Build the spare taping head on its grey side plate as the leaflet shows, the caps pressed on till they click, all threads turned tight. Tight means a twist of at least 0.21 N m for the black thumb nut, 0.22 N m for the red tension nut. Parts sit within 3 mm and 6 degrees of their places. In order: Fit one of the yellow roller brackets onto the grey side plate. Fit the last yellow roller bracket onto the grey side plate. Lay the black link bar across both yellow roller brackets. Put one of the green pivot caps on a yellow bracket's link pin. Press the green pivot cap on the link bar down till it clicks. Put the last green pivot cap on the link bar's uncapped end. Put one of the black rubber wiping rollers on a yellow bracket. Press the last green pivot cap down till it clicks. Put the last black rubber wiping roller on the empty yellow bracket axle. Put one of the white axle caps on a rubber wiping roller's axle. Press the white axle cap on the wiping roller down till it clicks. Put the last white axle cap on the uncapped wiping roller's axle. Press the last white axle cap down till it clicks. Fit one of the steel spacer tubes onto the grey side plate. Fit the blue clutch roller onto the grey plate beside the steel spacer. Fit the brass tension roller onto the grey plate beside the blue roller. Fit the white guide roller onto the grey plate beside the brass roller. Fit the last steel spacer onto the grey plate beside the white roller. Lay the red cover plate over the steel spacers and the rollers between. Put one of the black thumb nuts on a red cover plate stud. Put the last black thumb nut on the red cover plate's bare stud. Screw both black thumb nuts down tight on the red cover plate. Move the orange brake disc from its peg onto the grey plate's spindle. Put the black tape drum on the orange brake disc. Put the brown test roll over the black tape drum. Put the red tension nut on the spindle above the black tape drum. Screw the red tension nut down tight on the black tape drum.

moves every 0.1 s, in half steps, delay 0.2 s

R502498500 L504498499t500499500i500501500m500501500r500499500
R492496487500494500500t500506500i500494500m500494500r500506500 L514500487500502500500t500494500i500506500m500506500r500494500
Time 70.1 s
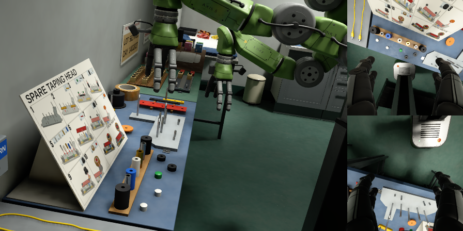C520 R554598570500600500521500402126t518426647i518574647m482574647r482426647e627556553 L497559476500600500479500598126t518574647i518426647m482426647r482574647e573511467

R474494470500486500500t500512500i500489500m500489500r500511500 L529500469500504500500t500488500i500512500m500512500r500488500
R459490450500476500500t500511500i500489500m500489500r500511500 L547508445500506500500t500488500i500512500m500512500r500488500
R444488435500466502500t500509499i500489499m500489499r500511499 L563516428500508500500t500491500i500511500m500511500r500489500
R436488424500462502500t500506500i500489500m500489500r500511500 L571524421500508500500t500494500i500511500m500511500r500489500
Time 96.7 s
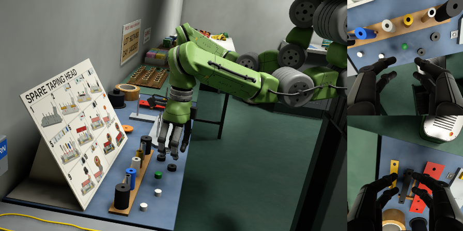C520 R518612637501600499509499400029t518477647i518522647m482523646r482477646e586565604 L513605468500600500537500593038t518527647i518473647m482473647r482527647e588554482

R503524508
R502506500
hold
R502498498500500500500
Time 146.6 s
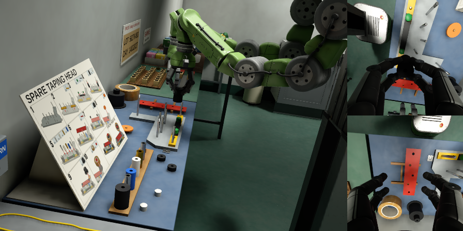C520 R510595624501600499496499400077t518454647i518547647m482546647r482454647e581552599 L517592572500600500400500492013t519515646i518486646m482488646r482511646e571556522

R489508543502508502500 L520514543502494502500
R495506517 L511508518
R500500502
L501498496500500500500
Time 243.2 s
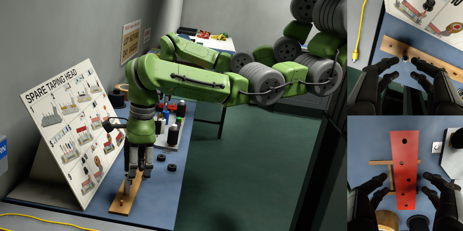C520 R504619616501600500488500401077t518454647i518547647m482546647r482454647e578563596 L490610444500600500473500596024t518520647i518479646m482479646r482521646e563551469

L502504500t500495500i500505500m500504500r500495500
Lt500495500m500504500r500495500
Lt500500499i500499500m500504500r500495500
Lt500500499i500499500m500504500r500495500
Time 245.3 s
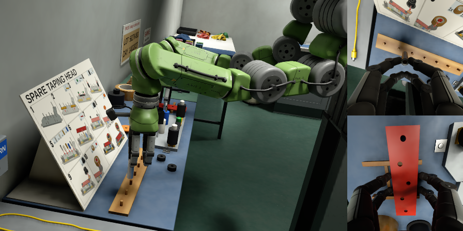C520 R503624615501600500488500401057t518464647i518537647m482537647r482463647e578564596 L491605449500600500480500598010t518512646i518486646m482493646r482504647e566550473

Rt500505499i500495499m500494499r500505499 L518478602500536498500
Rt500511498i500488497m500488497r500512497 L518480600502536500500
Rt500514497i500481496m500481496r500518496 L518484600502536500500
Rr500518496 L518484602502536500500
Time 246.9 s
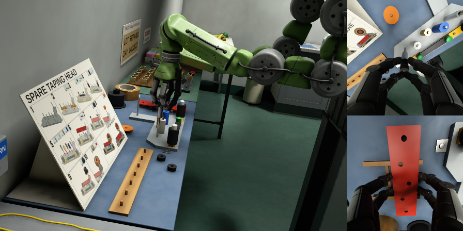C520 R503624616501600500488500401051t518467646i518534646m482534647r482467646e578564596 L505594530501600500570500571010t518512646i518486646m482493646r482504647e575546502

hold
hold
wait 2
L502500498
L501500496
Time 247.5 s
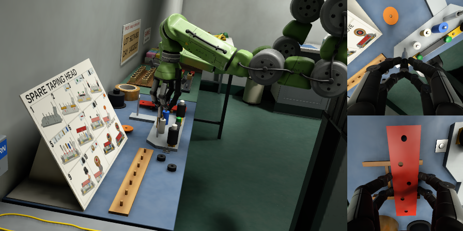C520 R503624616501600500488500401051t518467646i518534646m482534647r482467646e578564596 L504594530500600500570500571010t518512646i518486646m482493646r482504647e575546502

hold
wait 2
L504500499
L504504501
L502506502
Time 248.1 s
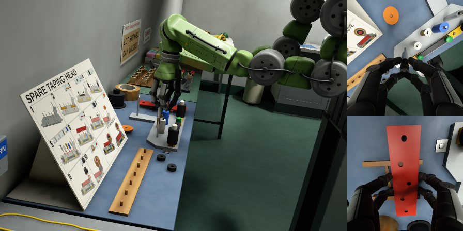C520 R503624616501600500488500401051t518467646i518534646m482534647r482467646e578564596 L504594530500600500570499571010t518512646i518486646m482493646r482504647e575546501

R502498498 L502506500
L502506498
L504506497
hold
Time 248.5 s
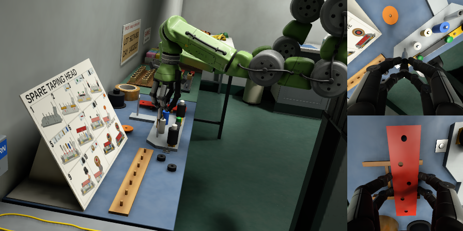C520 R503624616501600500488500401051t518467646i518534646m482534647r482467646e578564596 L504596530500600500570500571010t518512646i518486646m482493646r482504647e575547502

L502500500
hold
hold
hold
L502512498
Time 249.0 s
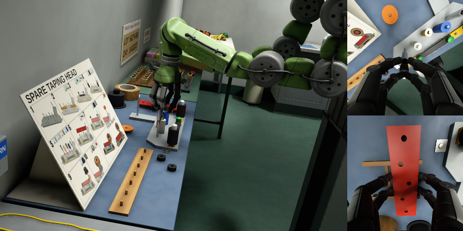C520 R503624615501600500488500401051t518467646i518534646m482534647r482467646e578564596 L504597530501600500570499571010t518512646i518486646m482493646r482504647e575547501

L504528497
L504540497t500489494i500515494
L502546500
L502548500
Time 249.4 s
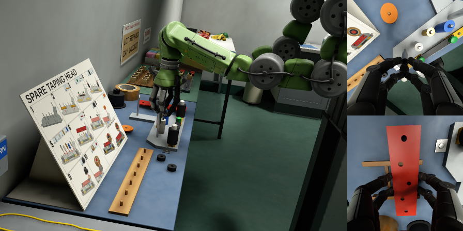C520 R503624615501600500488500401051t518467646i518534646m482534647r482467646e578564596 L505601530501600500570499571010t518512646i518486646m482493646r482504647e575549501

L502546500
L504536499
L502520500
L502508498
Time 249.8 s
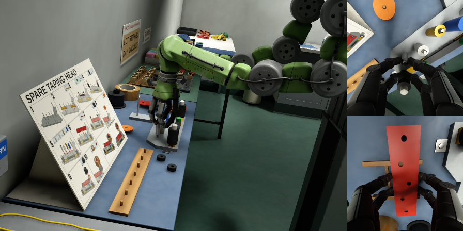C520 R503624615501600500488500401051t518467646i518534646m482534647r482467646e578564596 L505612530501600500570499571009t518512645i518486646m482493646r482504647e576554501

hold
hold
L502498500
R504494499t500515496i500480495m500479495r500520495 Lt500492497i500512496m500512495r500487494
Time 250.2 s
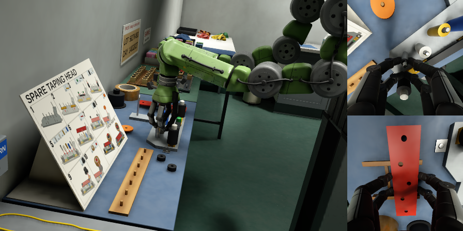C520 R503624615501600500488500401051t518467646i518534646m482534647r482467646e578564596 L505613530501600500570499571009t518512645i518486646m482493646r482504647e576555501

R504480499t500518495i500476493m500475493r500525493 L502498500500498500500t500497499i500504499m500504498r500495498
R502460498i500475493m500474493r500526493 Lt500501500i500499500m500499500r500501500
R500436490500506500500t500518495 Lt500501500i500499500m500499500r500501500
R502420479500516500500 Lt500502500i500498500m500499500r500502500
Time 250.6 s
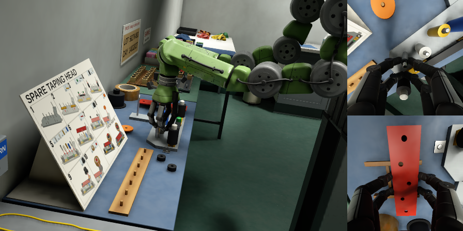C520 R504622615500600500488500401050t518468646i518534646m482534646r482467646e578564596 L504613530501600500569499572011t518512646i518485647m482492647r482504647e576555501

R502416455500532500500 Lt500502500i500498500m500498500r500502500
R502422433500548500500 L502496498t500506500i500494500m500493500r500507500
R502442418500558498500 L504478497t500512501i500489500m500486500r500518500
R501460414500562498500 L503456495t500516501i500485500m500482500r500522500
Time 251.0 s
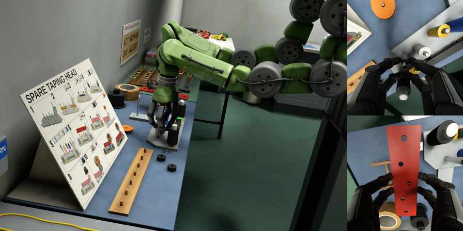C520 R503606609500600500471500404050t518468646i518534646m482534646r482468646e578560595 L505613530501600500569499572016t518515646i518483647m482490647r482507647e576555501

R501474414500564500500 L504442487500490500500t500511500i500490500
R503486414498564500500 L507440472500476500500t500504500i500496500m500491500
R503492414498562500500 L512454453500458500500
R503496414500562500500 L515474436500442500500
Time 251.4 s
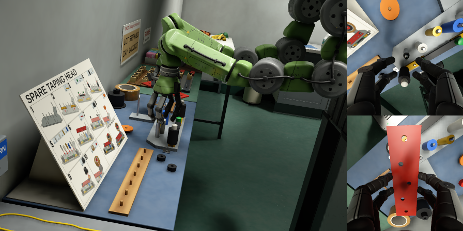C520 R503598593500600500435500424050t518468646i518534646m482534646r482468646e577558588 L505605529500600500567500574043t518529647i518470647m482475647r482525647e576552501

R503502414500564500500 L516494428500434498500
R504510416498564500500 L516510428500434498500
R504516418498562500500 L516526430498436498500
R502520420498560500500 L515542432498436500500
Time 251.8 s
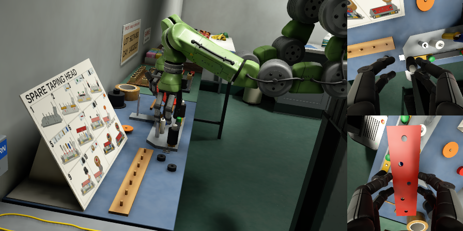C520 R503599572500600500405500469050t518468646i518534646m482534646r482468646e576561580 L507599515500600501527499596043t518529647i518470647m482471647r482529647e580552496

R503522438498548500500 L514560439498442500500
R503522459498532500500 L514574451498454500500
R503514481500516500500 L509570470500472500500
R503502495 L504552489500488500500
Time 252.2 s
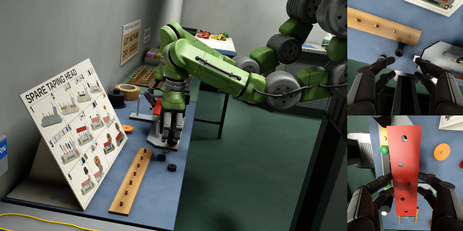C520 R503604557500600500400500508050t518468646i518534646m482534646r482468646e575565574 L510610500500600500482500598043t518529647i518470647m482471647r482529647e585559491

Re507486503 L504526499e502498498
hold
L502498502
Re503492504
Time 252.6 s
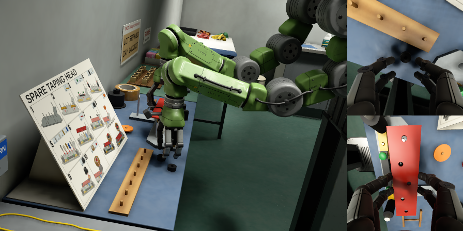C520 R503605555500600500401500512050t518468646i518534646m482534646r482468646e575565573 L511620498501600500473500596043t518529647i518470647m482471647r482529647e587563489

hold
hold
hold
R502498502
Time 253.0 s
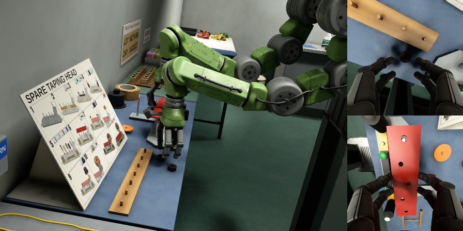C520 R504605555500600500401500512050t518468646i518534646m482534646r482468646e575565573 L511620498500600500473500596043t518529647i518470647m482471647r482529647e587563489

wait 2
L504498501
R502498502
L502498502
hold
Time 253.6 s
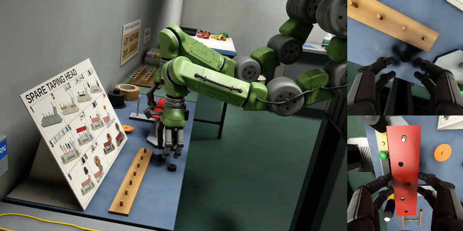C520 R503605555500600500401500512050t518468646i518534646m482534646r482468646e575565573 L511620498500600500473500596043t518529647i518470647m482471647r482529647e587563489

R502498502
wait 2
R504500501
R504502501
R504504499
R502504500
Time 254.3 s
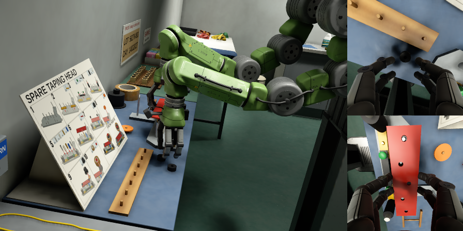C520 R504605555500600500401500512050t518468646i518534646m482534646r482468646e575565573 L511620498500600500473500596043t518529647i518470647m482471647r482529647e587563489

R502504502
R502504502
R504504501
R502502500
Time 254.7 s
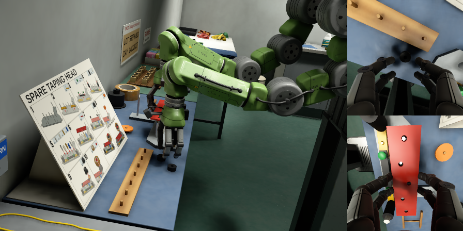C520 R504607555500600500401500512050t518468646i518534646m482534646r482468646e576566573 L511620498500600500473500596043t518529647i518470647m482471647r482529647e587563489

hold
R502498502
hold
hold
hold
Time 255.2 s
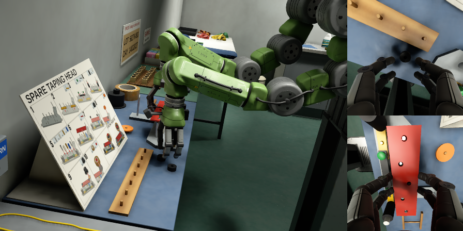C520 R504608555500600500401500512050t518468646i518534646m482534646r482468646e576566573 L511620498500600500473500596043t518529647i518470647m482471647r482529647e587563489

R502502500 L502508502t500495500i500505500m500505500r500494500
R502508500 L502518502
R502510502 L502520502t500495500i500505500m500505500r500494500
R502508502 L502520500t500495500i500505500m500505500r500494500
L502516502t500495500i500505500m500505500r500494500
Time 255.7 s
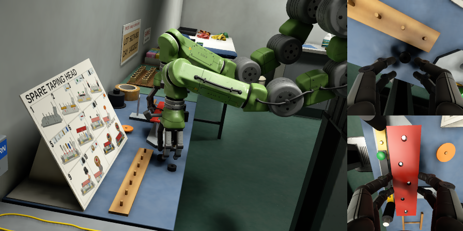C520 R504609555500600500401500512050t518468646i518534646m482534646r482468646e576566573 L511622498500600500474500596036t518525647i518473647m482474647r482526647e587564489

L502510502t500495500i500505500m500505500r500494500
Lt500495500i500505500m500505500r500494500
Lt500495500i500505500m500505500r500494500
R502500500 Lt500500499i500501500m500505500r500494500
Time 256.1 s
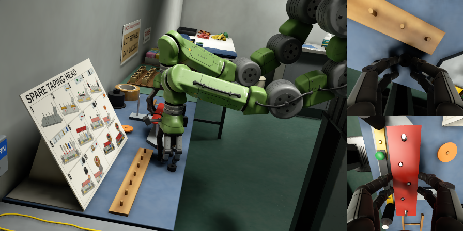C520 R504610555500600500401500512050t518468646i518534646m482534646r482468646e576567573 L511626498501600500474500596026t518520647i518478647m482478647r482520647e587565489

L502502500500498500500m500505500r500494500
Lm500505500r500494500
L502500500500500500500m500505500r500494500
Lt500500501m500506500r500494500
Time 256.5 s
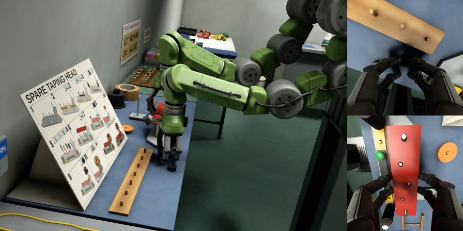C520 R504610555500600500401500512050t518468646i518534646m482534646r482468646e576567573 L511626498500600500473500596024t518519647i518479647m482485647r482513647e587565489

Lm500506500r500495500
Lm500506500
Lt500498499i500502499m500502499r500498499
Lt500491497i500512496m500510495r500489494
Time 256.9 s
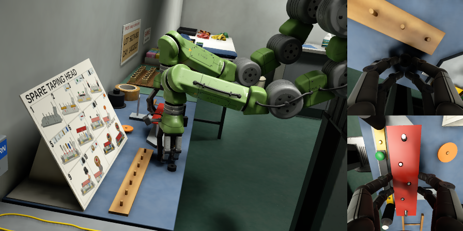C520 R504610555500600500401500512050t518468646i518534646m482534646r482468646e576567573 L511626498500600500473500596025t518520647i518479647m482491647r482506647e587565489

Lt500485494i500521492m500518490r500480489
Lt500482493i500526489m500523487r500476486
hold
Rt500509498i500487498m500486497r500513497 Lt500483493
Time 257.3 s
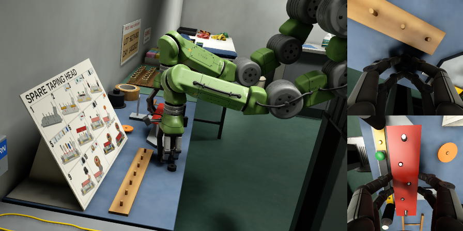C520 R504610555500600500401500512050t518468646i518534646m482534646r482468646e576567573 L511626498500600500473500596021t518518646i518481646m482493646r482504646e587565489

R502500502500498500500t500499500i500499500m500499500r500501500 L502500502500498500500
Ri500501500m500501500r500499500
Rt500499500i500501500m500502500r500499500
Rt500499500i500502500m500502500r500499500
Rt500498500i500502500m500502500r500498500
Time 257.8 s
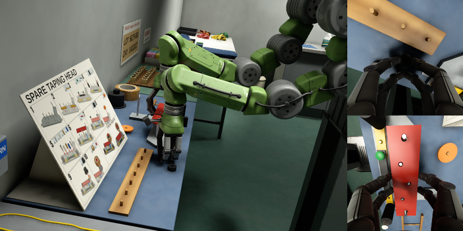C520 R504610555500600500401500511054t518466646i518535646m482535647r482466647e576567573 L511626498500600500472500596020t518518646i518482646m482493646r482503646e587565489

R502488500t500494500i500506500m500505500r500494500
R502468500i500505500m500504500
R503462508500486500500i500503500
R503468518500462500500
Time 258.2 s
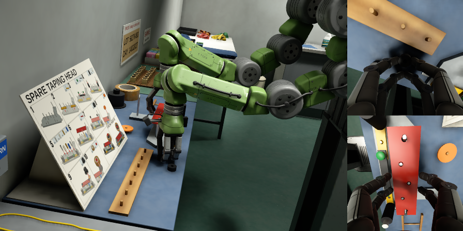C520 R504610555500600500401500511058t518463646i518538646m482538647r482464647e576567573 L511626498500600500472500596020t518518646i518482646m482493646r482503646e587565489

R504478526500442500500
R505482530500432500500
R505486530500430500500
R505488530500430500500
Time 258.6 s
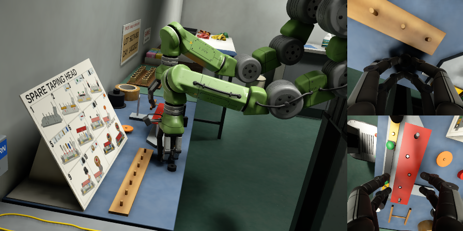C520 R504603559500600500402500479065t518460646i518541646m482540647r482460646e576564574 L511626498500600500472500596020t518518646i518482646m482493646r482503646e587565489

R505490530502430500500
R505492530502430500500
R505492530500428500500
R505492530500428500500
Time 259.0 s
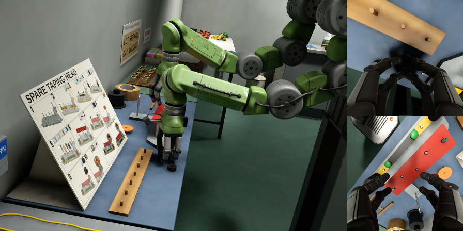C520 R505600566500600500426500433065t518460646i518541646m482540647r482460646e578561577 L511626498500600500472500596020t518518646i518482646m482493646r482503646e587565489

R505490530500430500500
R505492530500430500500
R505494530500428500500
R505494530500428500500
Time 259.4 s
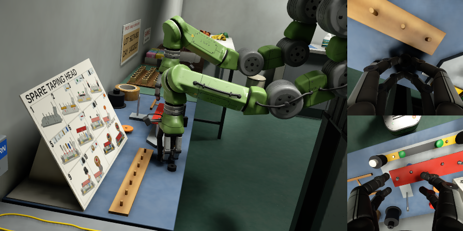C520 R506599572500600500471500404065t518460646i518541646m482540647r482460646e579558580 L511626498500600500472500596020t518518646i518482646m482493646r482503646e587565489

R505492530502428500500
R505492530500428500500
R505494530500430500500 L502490500
R505494530500430502500 L502474502
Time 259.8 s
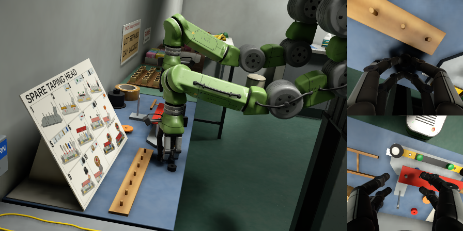C520 R506598578500600500519500402065t518460646i518541646m482540647r482460646e581555582 L511626498500600500472500596020t518518646i518482646m482493646r482503646e587565489

R507494529500430500500 L501452506
R505494530500428500500 L501434516500496500500
R505494530500428500500 L500422533500486500500
R505496530500430502500 L499418553500478500500
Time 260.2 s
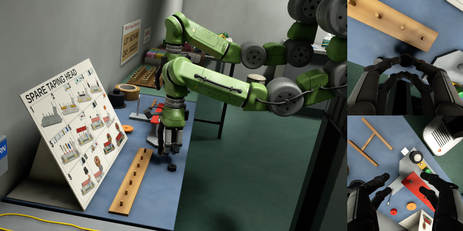C520 R507596585500600500571499430065t518460646i518541646m482540647r482460646e582552585 L511619499500600500472500596020t518518646i518482646m482493646r482503646e587563490

R505496530500430502500 L498426571500472500500
R505496530502428500500 L496440582500466500500
R505496530502430500500 L497454588500464498500
R505496530500430500500 L497466590500464498500
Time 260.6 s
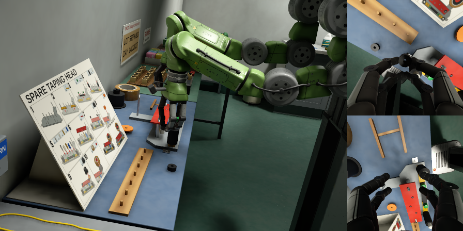C520 R508596590500600499595500470065t518460646i518541646m482540647r482460646e584549587 L510604509499600500458500591020t518518646i518482646m482493646r482503646e584557493

R505496530500430500500 L497478590502464500500
R505496528500428500500 L497486590502464500500
R507496527500428500500 L497490590502464500500
R507496527500430502500 L497494590502462502500
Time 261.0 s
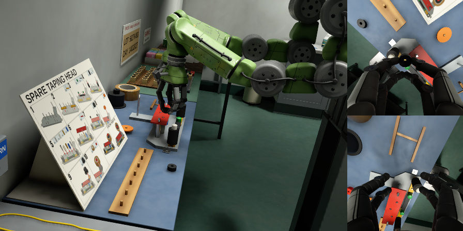C520 R509595598500600500596500529065t518460646i518541646m482540647r482460646e584546589 L509596532500600500432500573020t518518646i518482646m482493646r482503646e578554501

R507498527500430500500 L497500590500462502500
R505498530500428500500 L497504588500464500500
R505496528500430500500e496496511 L497508588502464500500
R505500528500430500500 L497512588502462502500e476496551
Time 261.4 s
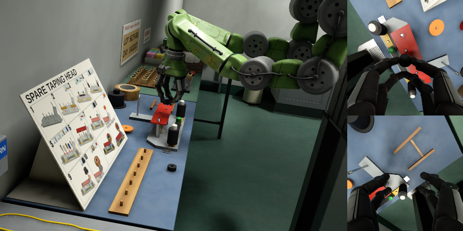C520 R510595604500600500567500574065t518460646i518541646m482540647r482460646e585543591 L508596552500600499414501552020t518518646i518482646m482493646r482503646e572553511

R505500528500428500500 L497514586502464502500
R505498528500428502500 L497516586502464502500
R506506523500436500500 L499524573502470502500
R505510519500450500500 L499524551502478502500
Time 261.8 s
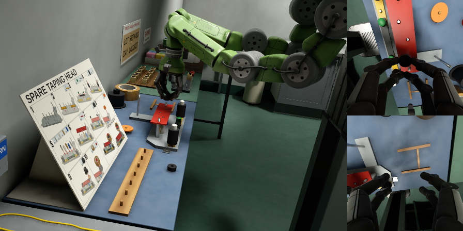C520 R510595610500600500526500597065t518460646i518541646m482540647r482460646e585541593 L507598569500600500404501530020t518518646i518482646m482493646r482503646e567552522

R504508511500466502500 L501520528502486502500
hold
R502498498 L502500498
R502498498502500500500
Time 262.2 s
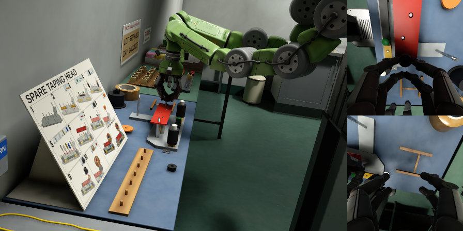C520 R511597615500600499487501599065t518460646i518541646m482540647r482460646e586540595 L507603582500600500401500512020t518518646i518482646m482493646r482503646e564550530

R502498498
hold
hold
hold
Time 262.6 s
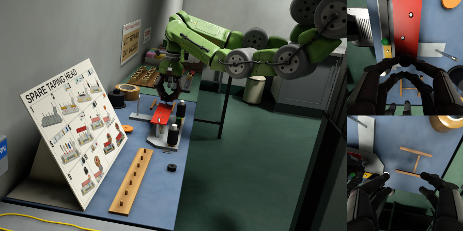C520 R511597615500600500485500599065t518460646i518541646m482540647r482460646e585540595 L507603582500600500401500512020t518518646i518482646m482493646r482503646e564551530

hold
R503496493 L501498494
hold
hold
hold
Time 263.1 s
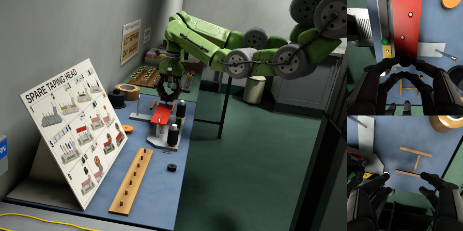C520 R511597614500600500486500599065t518460646i518541646m482540647r482460646e586540595 L507603582500600500401500512020t518518646i518482646m482493646r482503646e564551530

L501500496504500499500t500484493i500523490m500522488
L501502496508500499500t500485494i500521491m500520489r500480489
L503504495t500486495i500520492m500519490r500481490
L503504495t500487495i500519493m500518491r500482491
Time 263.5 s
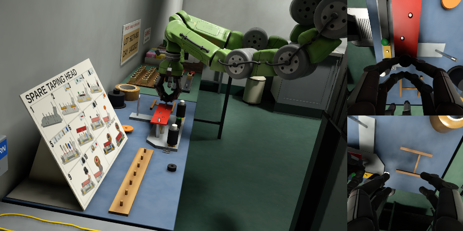C520 R511597614500600500486500599065t518460646i518541646m482540647r482460646e586540595 L507604581500600501401500512020t518518646i518482646m482493646r482503646e564551529

L501504496m500517491r500483491
L502506498t500488495i500518493m500517492
L502506498m500516492
L502506498r500484491
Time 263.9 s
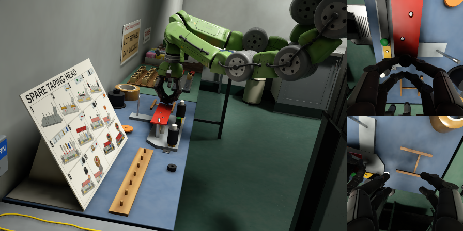C520 R511597614500600500486500599065t518460646i518541646m482540647r482460646e586540595 L507605581501600504401500512020t518518646i518482646m482493646r482504646e564553528

Li500517494
Lt500488496r500484492
hold
hold
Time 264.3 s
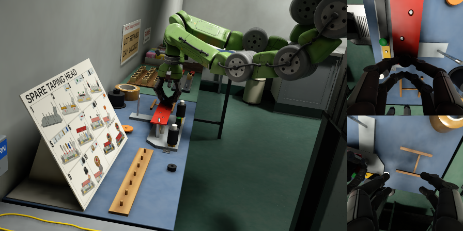C520 R511597614500600500486500599065t518460646i518541646m482540647r482460646e586540595 L507606581501600504401500512020t518518646i518481646m482493646r482504646e564553528

hold
Lt500494498i500509497m500508496r500492496
L501500496500498500500t500500499i500501500m500501500r500499500
Lt500501500i500499500m500499500r500501500
Lt500502500i500499500m500499500r500502500
Lt500502500i500498500m500498499r500502499
L504494497t500503500i500497500m500498500r500502500
